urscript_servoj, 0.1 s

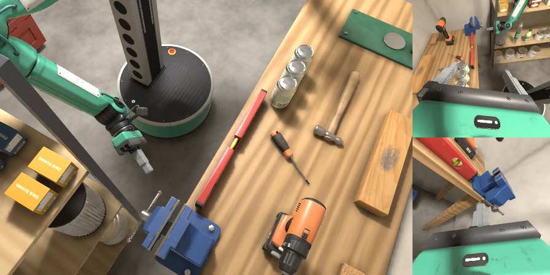R joints 41 100 -100 115 -50 -58 -95, 407 -651 64, 88 -40 -25, 1 -51 86, 0. L joints 55 23 -29 117 -89 85 -32, 495 9 366, 0 -85 -53, -95 16 -25, 110. Torso joints 732. Camera 655 -833 937, -16 37 -91, 87 49 5
servoj([0.7144, 1.7441, -1.7536, 2.0156, -0.8741, -1.0070, -1.6593]) # right
rq_move(255) # right
servoj([0.9595, 0.4085, -0.5109, 2.0494, -1.5446, 1.4872, -0.5500]) # left
rq_move(0) # left
set_torso([0.732])

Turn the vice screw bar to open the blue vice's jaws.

servoj([0.7117, 1.6357, -1.7449, 1.9806, -0.6629, -1.1997, -1.8779]) # right
